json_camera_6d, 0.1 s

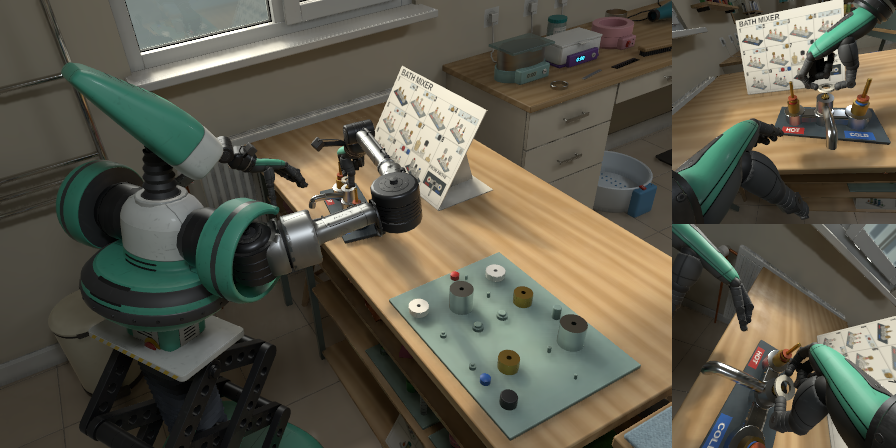R 32 -117 1572, 6 82 56, -20 -54 82, 19, tips 16 22 107, 17 68 108, 7 44 68, -10 41 60, -21 41 54. L -134 -87 1615, 44 86 26, -69 51 -51, 96, tips 15 12 123, 21 -106 124, 4 -106 125, -13 -107 122, -28 -104 102. Base. Camera 927, -10 -81 -58
{"right": {"position": [0.032, -0.117, 1.572], "rotation": [-0.978, 0.161, -0.132, -0.199, -0.544, 0.815], "gripper": 0.019, "thumb": [0.016, 0.022, 0.107], "index": [0.017, 0.068, 0.108], "middle": [0.007, 0.044, 0.068], "ring": [-0.010, 0.041, 0.060], "little": [-0.021, 0.041, 0.054]}, "left": {"position": [-0.134, -0.087, 1.615], "rotation": [0.573, -0.048, -0.819, -0.689, 0.514, -0.512], "gripper": 0.096, "thumb": [0.015, 0.012, 0.123], "index": [0.021, -0.106, 0.124], "middle": [0.004, -0.106, 0.125], "ring": [-0.013, -0.107, 0.122], "little": [-0.028, -0.104, 0.102]}, "base": [0.000, 0.000, 0.000]}

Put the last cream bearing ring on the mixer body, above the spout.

{"right": {"position": [0.032, -0.110, 1.578], "rotation": [-0.975, 0.189, -0.114, -0.204, -0.573, 0.794], "gripper": 0.017, "thumb": [0.016, 0.023, 0.106], "index": [0.017, 0.064, 0.106], "middle": [0.007, 0.044, 0.068], "ring": [-0.010, 0.041, 0.060], "little": [-0.022, 0.040, 0.054]}, "left": {"position": [-0.134, -0.087, 1.615], "rotation": [0.573, -0.047, -0.819, -0.689, 0.514, -0.511], "gripper": 0.096, "thumb": [0.015, 0.012, 0.123], "index": [0.021, -0.106, 0.124], "middle": [0.004, -0.106, 0.125], "ring": [-0.013, -0.107, 0.122], "little": [-0.028, -0.104, 0.102]}, "base": [0.000, 0.000, 0.000]}
